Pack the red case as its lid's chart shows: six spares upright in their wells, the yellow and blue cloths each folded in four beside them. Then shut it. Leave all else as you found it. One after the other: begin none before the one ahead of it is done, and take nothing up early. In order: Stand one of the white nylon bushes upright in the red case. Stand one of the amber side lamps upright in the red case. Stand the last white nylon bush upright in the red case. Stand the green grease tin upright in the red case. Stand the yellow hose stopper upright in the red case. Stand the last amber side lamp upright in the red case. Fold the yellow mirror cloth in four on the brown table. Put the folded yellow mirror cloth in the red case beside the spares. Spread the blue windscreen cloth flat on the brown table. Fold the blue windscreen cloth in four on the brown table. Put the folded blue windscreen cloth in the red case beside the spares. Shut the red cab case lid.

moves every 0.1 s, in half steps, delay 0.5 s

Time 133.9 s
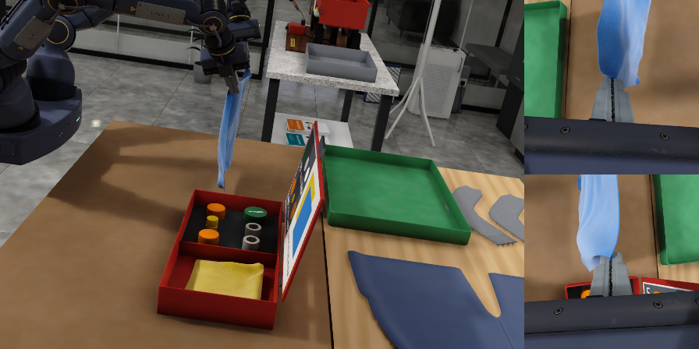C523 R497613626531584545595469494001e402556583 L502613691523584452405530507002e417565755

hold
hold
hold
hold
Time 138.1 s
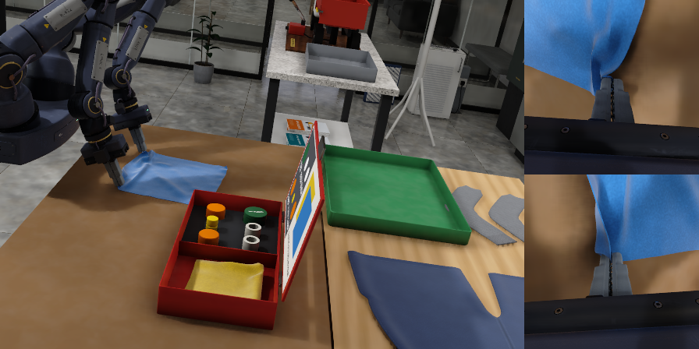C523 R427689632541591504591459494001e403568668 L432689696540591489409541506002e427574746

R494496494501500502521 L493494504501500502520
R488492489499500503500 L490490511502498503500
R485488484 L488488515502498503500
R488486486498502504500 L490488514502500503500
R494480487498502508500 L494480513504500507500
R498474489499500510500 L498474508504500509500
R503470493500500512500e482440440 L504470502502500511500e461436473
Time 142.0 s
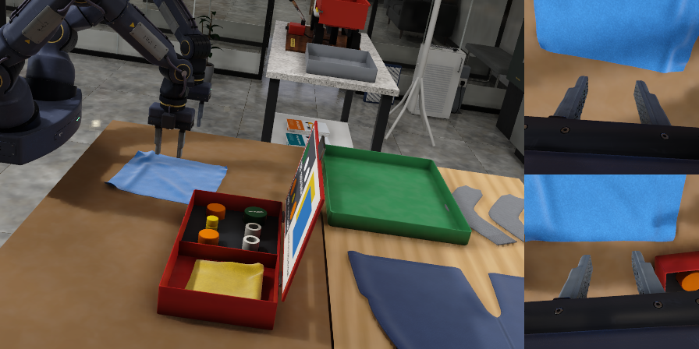C523 R458664629500600500599500489053e407553597 L464664694500600500400500509055e420560741

R490552499 L497552499502504499500
R494542499 L496552498500504500500
R497530499 L497550499500504500500
R498518501 L497544499499504498500
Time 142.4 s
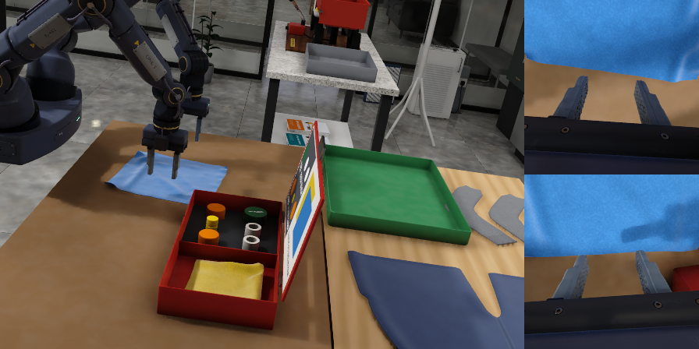C523 R455680629500600500599500485055e413559600 L464675693500600500401500513055e424566740

R498508501 L497530499
R498504501 L497516499
hold
hold
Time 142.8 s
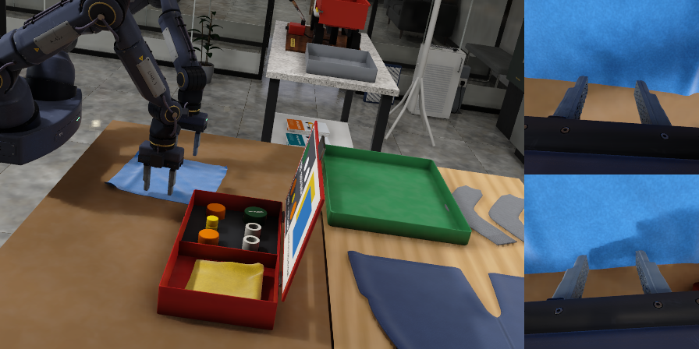C523 R453691629499600500599501483055e419566602 L464687693500600500401500516055e429572737

R497504499500500500490 L498502501500500500490
R497502499500500500490 L498502501500500500490
R497502499500500500490 L498502501500500500490
R498504501500500500490
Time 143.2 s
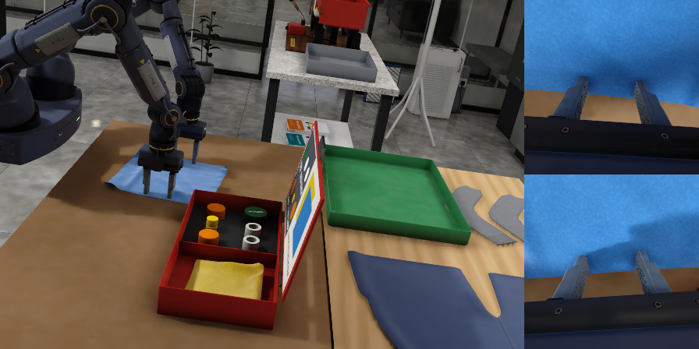C523 R453692629500600500598500483055e421567603 L464692693500600500401500517055e432576736

R498502501500500500490
R497502499500500500490 L497502499500500500490
R497504499502500499490 L497502499500500500490
R497502499500500500490 L498502501500500500490
R497502499500500500490 L498502501500500500490
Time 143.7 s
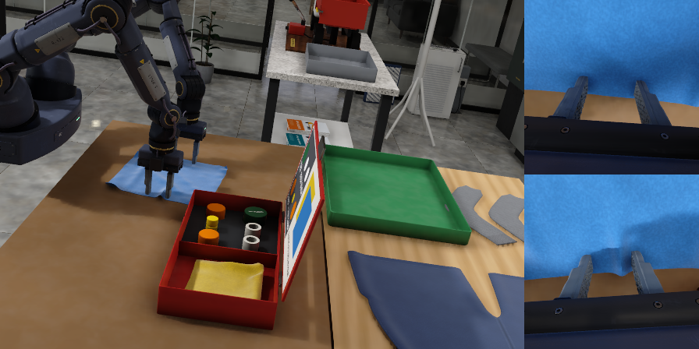C523 R453692629500600500598500483045e420567603 L464692693500600500401500517055e432576736

R497504499500500500491 L497502499500500500490
R497502499500500500492
R497502499500500500495 L498502501500500500490
L498502501500500500490
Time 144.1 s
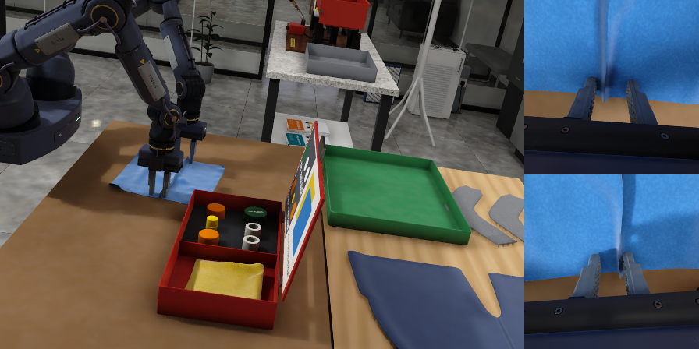C523 R454692629500600500598500483026e420567603 L464692693500600500401500517035e432576736

L498502501500500500492
L496502501500500500492
L496502501
hold
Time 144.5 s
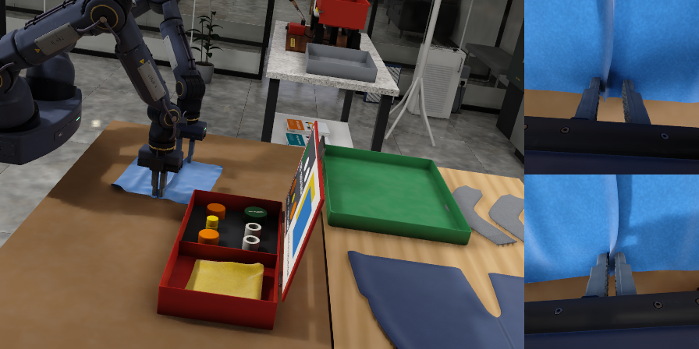C523 R453692629500600500598500483007e420567603 L464692693500600500401500517025e432576736

hold
hold
hold
hold
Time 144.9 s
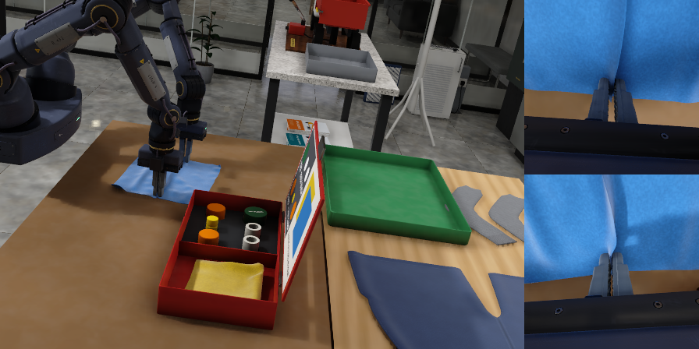C523 R453692629500600500598500483003e420567603 L464692693500600500401501517006e432576736

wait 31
L496498501
L496496501
L497496499500500500495
hold
hold
hold
L498498501
hold
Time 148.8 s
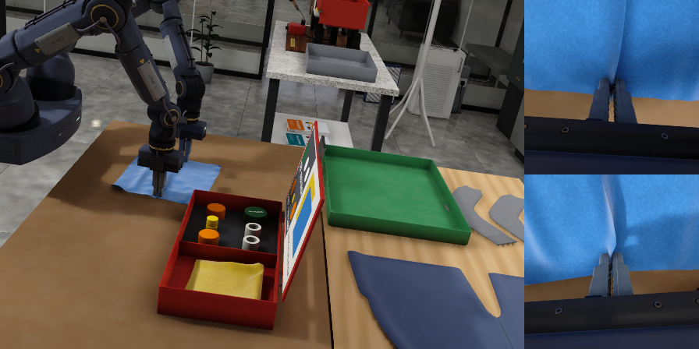C523 R453692629500600500598500483003e420567603 L464692693500600500401500517005e432576736

hold
hold
R509472499 L509468499
R521440499500498500500 L518438498500498500500
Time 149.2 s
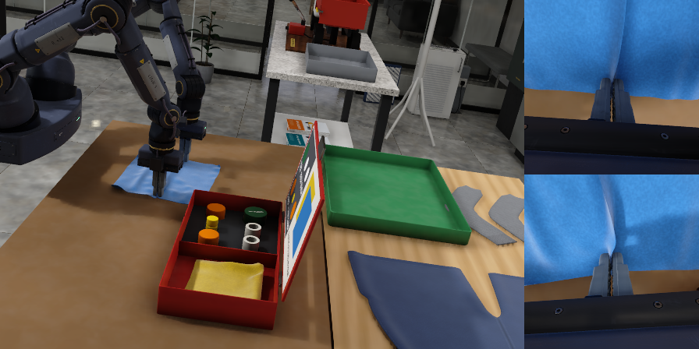C523 R453692629500600500598500483003e420567603 L464692693500600500401500517003e431576736

R531412499 L525412498500496500500
R533400500500496500500 L528404499
R539396498500496500500 L532400498501496502500
R544404498500496500500 L539404498
R561410498500494500500 L554410498500494500500e494492499
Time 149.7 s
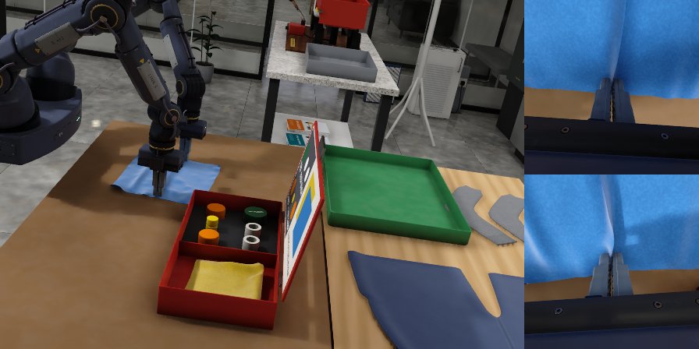C523 R454691629500600500598500483003e420566603 L465690693500600500401500517003e431575737

R574422497500492500500 L564422499500492500500
R586434496500492500500 L568440498501490497500
R582454497499492498500 L558462498501490490500
R536498500498494487500 L514508500499494479500
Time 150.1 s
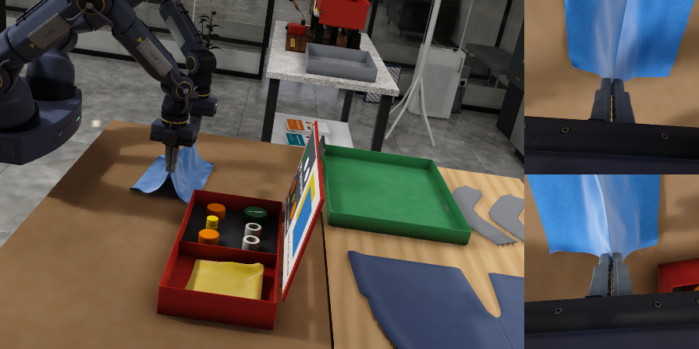C523 R462671628500600500599500485003e412558599 L471670693500600500401500515003e425567739

R482544502497496473500 L466550503499498472500
R445566503497498466500 L435568507499500469500
R429572505498500468500 L427570505498500471500
R422572505500500474500 L424570504498500475500
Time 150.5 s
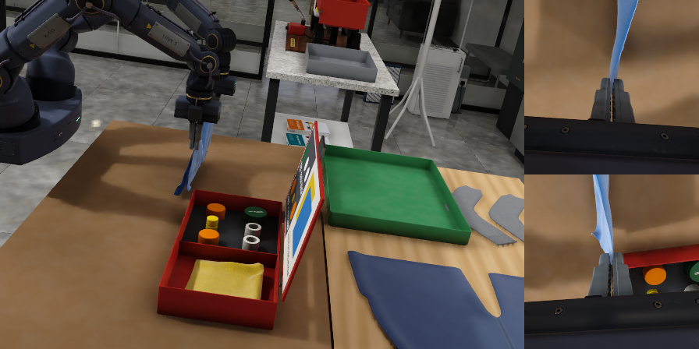C523 R477654628500600500599500490003e413559599 L484654692500600500400500510003e426566737

R425566506500500478500 L427562505497500481500e488478467
R438550504499500484500 L440546503498500487500e494486466
R456532505500500488500 L456530502499500491500
R469524504500500493500e500496577 L469522501500500493500
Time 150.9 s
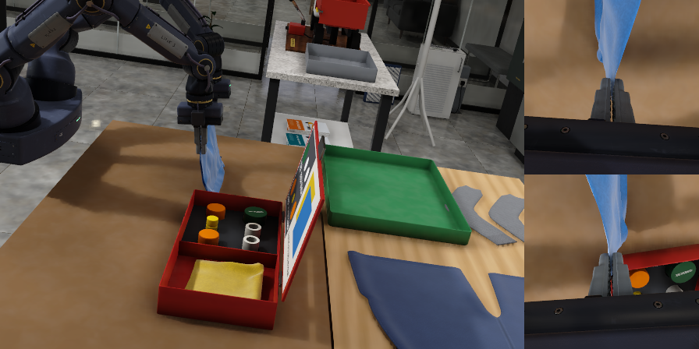C523 R478660628516599498599484494003e411557600 L481661693518598500402518507003e421561738

R466528503500500493500e498504611 L471524502500500493500
R462530504e488520668 L469524504500500493500
R454532506500502493500e476552712 L460530505499498491500e519522504
R450536504498502487500e471588712 L449540507498498487500e536546534
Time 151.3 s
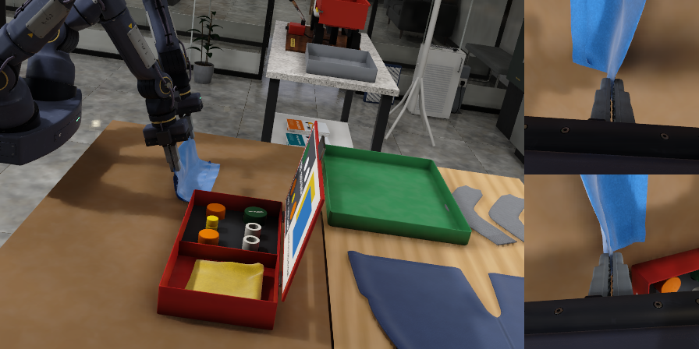C523 R463674629532595498595468494003e408551611 L466674694532595498406532507003e418556732

R451538501498500482500e474602665 L446542504499500484500e543562541
R455536501498500482500e479596614 L454536499497500485500
R460532497498500487500e483582580 L462530496500500488500
R476518499499500491500e490550543 L477518498500500493500
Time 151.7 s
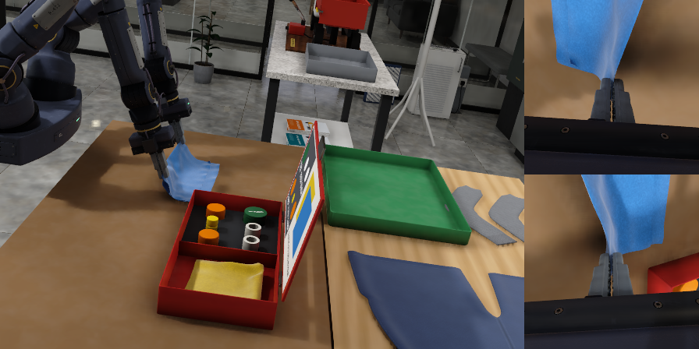C523 R456680630536593498593464494003e406552637 L460679694537593498407537507003e419556726

R490506499e497518514 L490506499
Re502502499
hold
R497498499501500502519 L497498499500500500520
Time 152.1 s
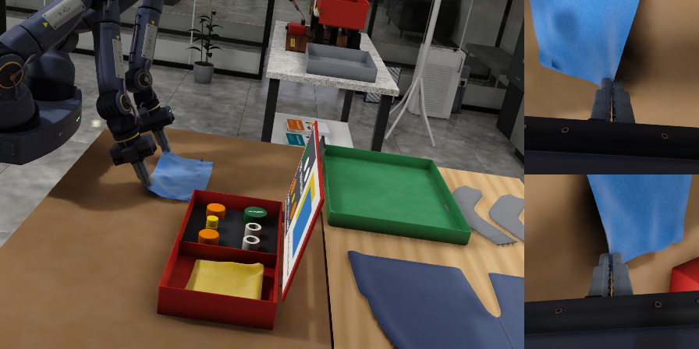C523 R445688631545589497589455494003e401571673 L450688695546589497411546506003e426567733

R490494499501500504500 L493492500499500503500
R486488500502500506500 L486488500499500506500
R483486499502500506500 L483484499499502506500
R483486499502500506500 L483484499500502507500
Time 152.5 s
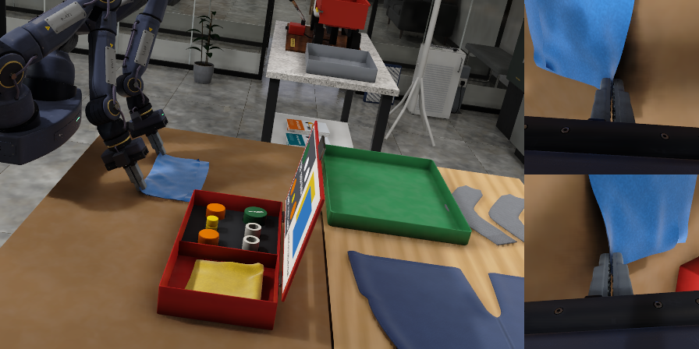C523 R442690630549587496587451494003e399577678 L447690695548587497413548506003e429571733

R486484500501500509500 L486482500503500508500
R488480500500500512500 L491480501501500509500
R494470499500500514500e499430429 L497472499502500513500
R499462498502500518500e501412392 L503462501502500518500
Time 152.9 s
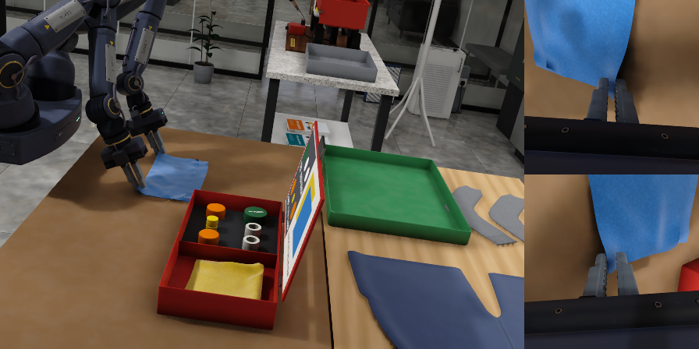C523 R441689631546589497588454494018e399574676 L445689695546589497412547506015e428569734

R504462499503500519500e508408344 L505458497502500518500
R511472498501498516500e522430304 L506464494500498514500
R518472498499496510500e522458292 L503474491500498512500e479480501
R519474500500496507500e514486328 L503480491500498512500e492496517
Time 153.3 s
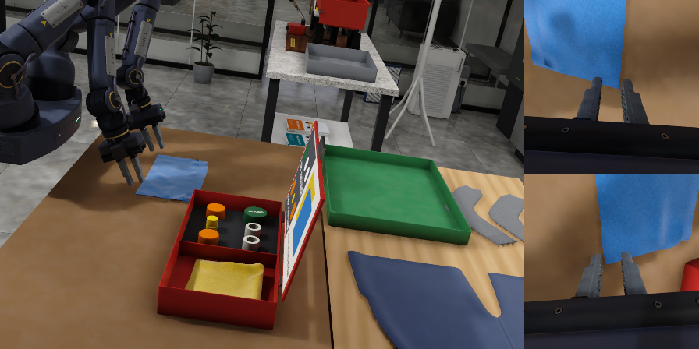C523 R438686631541591498591459493022e399565670 L443686695541591497409541507023e424563733

R507476503500496512500e506500367 L501480494500496512500e495500522
R509478503499496510500e501506411 L501480494499496510500
R514480507500492512500e505512435 L499480491498492511500
R526482514500480512500 L498484487497482509500e496496501
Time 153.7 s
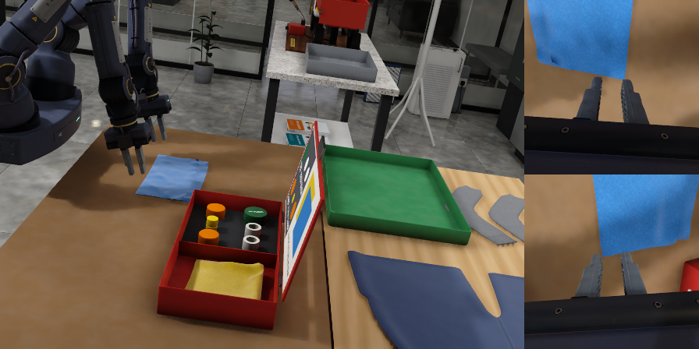C523 R439679631528596499596472493022e401548639 L444678695530595498405530506023e414551728

R540482517502468511500 L499484484494470509500e497496492
R546488520502464511500 L500486481493466507500
R550492522502464511500 L500488478493464507500
R551494524501464509500 L499492479494466509500
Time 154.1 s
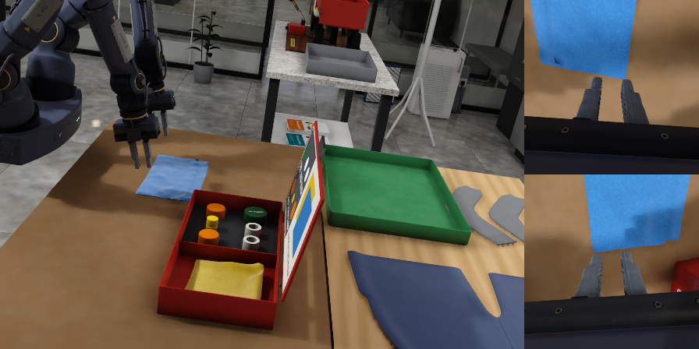C523 R443674631522597499597478496022e402546610 L445673693523597499403523504023e412551732

R550492522501464509500 L497492478493466507500
R551492524501464509500 L496492476493464507500
R547492524501466509500 L497492473493466507500
R544496526501466509500 L497494473494466509500
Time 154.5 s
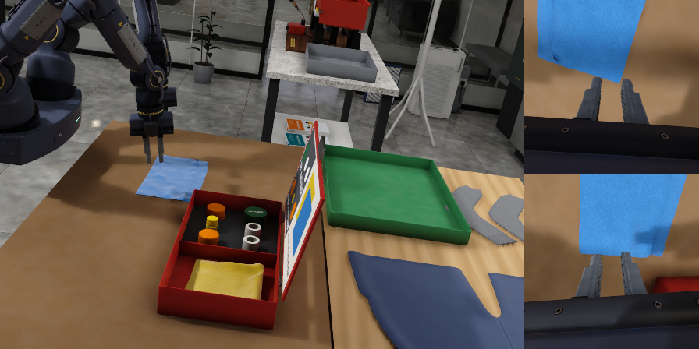C523 R451670634514599503598486515022e405551599 L445670690516599498402516485023e412550732

R537498528501464509500 L496496476494466509500
R532500531500464507500 L495496474494466506500
R525500531499464506500 L495498474495464503500
R517502527498464501500 L495500474497464502500
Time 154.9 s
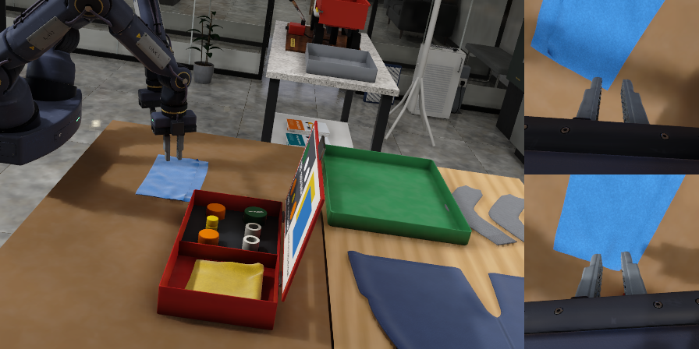C523 R462669639505600506591493540022e413560596 L445669685511599497409509459023e412550730

R513502520498464497500 L495500474498464501500
R512502518498464494500 L497502473500464500500
R509502521499464496500 L497504473500464500500
R509504521499466496500 L495504474500466500500
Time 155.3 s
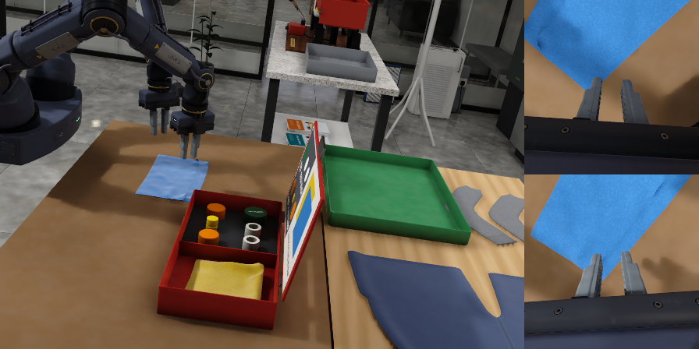C523 R471668645496600507578499563022e421569599 L445668680507600495422502437023e414551727

R507504522498464497500 L494506476500466500500
R505504523497464495500 L494506476500464500500
R506504524498466494500 L494506476500464500500
R505506526499464496500 L494506476499464498500
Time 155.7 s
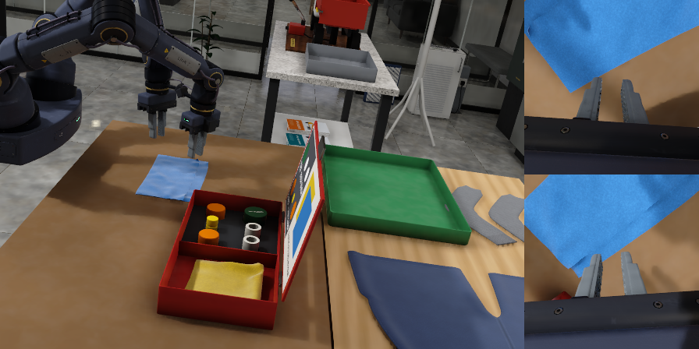C523 R475669650495600504558499582022e424574603 L444668674507600495442500419023e413550720

R503506522498466497500 L495506477499468498500
R502504518498474497500 L495504482500474500500
R500502514499482498500 L496502486500480500500
hold
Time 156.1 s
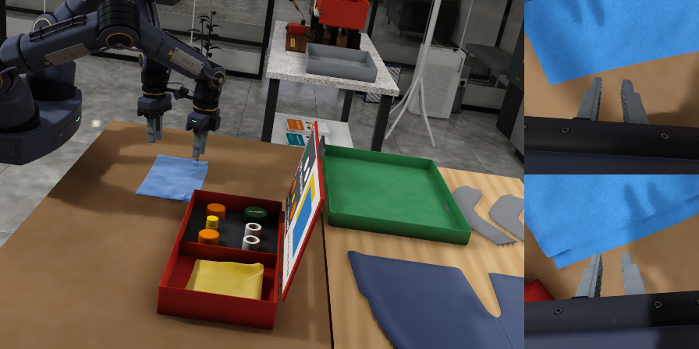C523 R477670655497600502534499594022e426577606 L444670668508600497465500406023e413550712

R499498503502498499500
R498498501 L498500501
hold
hold
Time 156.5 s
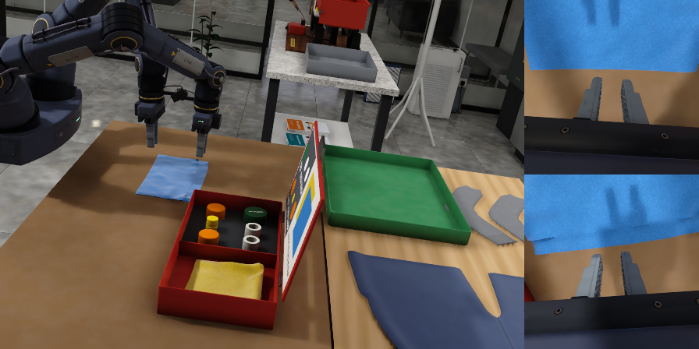C523 R478672659499600500511500599022e428579609 L443671664509600499489500401023e412550704

hold
hold
hold
R484524501499500498540
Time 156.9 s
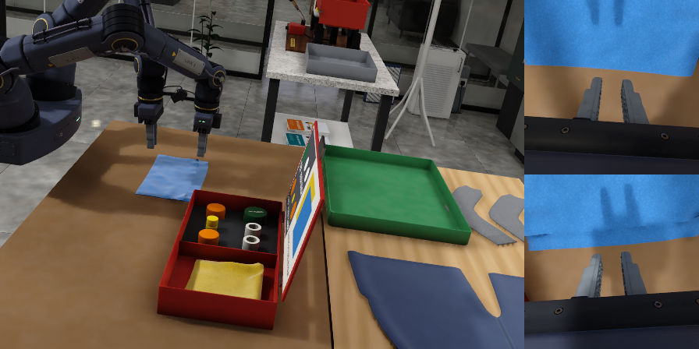C523 R478672660500600501507499600022e428579610 L443671663509600499493500400023e411550703

R472552501497500499540
R468570502498500501540
R472572501500500500540
R479564501502500499540
R491546501500500500536
R497528499
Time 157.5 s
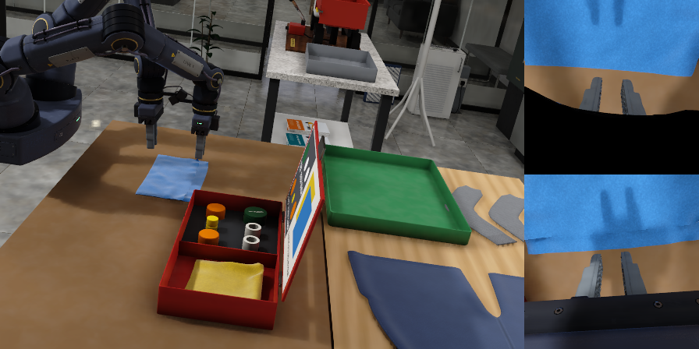C523 R476675660500600500507500600022e428579610 L443671663509600499493500400023e411550703

R500514500
R499504498
hold
hold
